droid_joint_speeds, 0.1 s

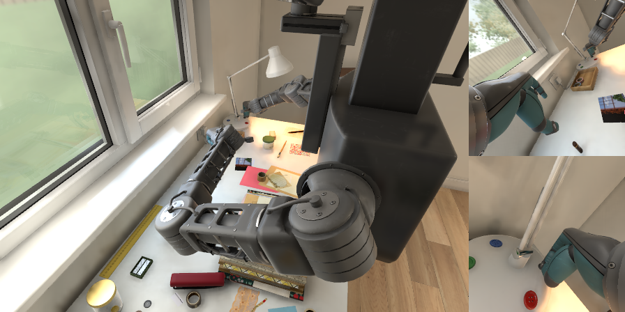R joints 65 56 -116 30 -149 15 -73, 570 -820 772, 24 -29 -93, 56 -74 37, 0, tips 26 43 80, 18 46 124, 6 44 75, -10 40 66. L joints 61 -1 -85 89 13 -55 59, 483 -267 908, 28 -26 -92, -67 63 -38, 40, tips 15 -9 124, 15 -84 125, 6 -43 74, -10 -40 66. Torso joints 399. Base. Camera 69 525 1503, 32 -75 -58, -92 -39 -1

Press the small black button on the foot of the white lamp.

[0.11, 0.11, -0.02, 0.17, 0.01, 0.06, -0.07, 1.00, 0.000, 0.000, 0.000, 0.000, 0.000, 0.000, 0.000, 0.000, 0.000, 0.000, 0.000, 0.000, 0.00, 0.00, 0.00, 0.00, 0.00, 0.00, 0.00, 0.59, 0.000, 0.000, 0.000, 0.000, 0.000, 0.000, 0.000, 0.000, 0.000, 0.000, 0.000, 0.000, 0.001, 0.000, 0.000, 0.00]
